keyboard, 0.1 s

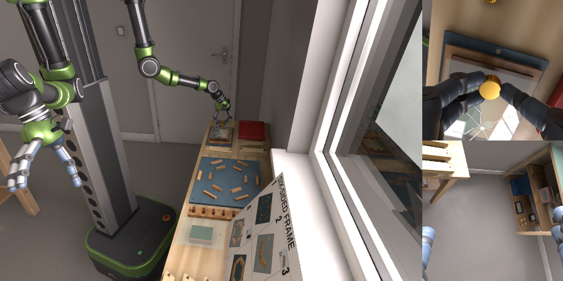R -357 360 397, 28 68 -68, -24 -63 -74, 126, tips 0 -75 146, 12 74 147, -12 74 147. L 67 666 1252, 0 100 -1, 100 1 5, 14, tips 0 16 143, 12 -16 146, -12 -15 145. Base. Camera 722, 0 53 85, 100 0 0

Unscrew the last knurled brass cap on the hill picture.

L> x14
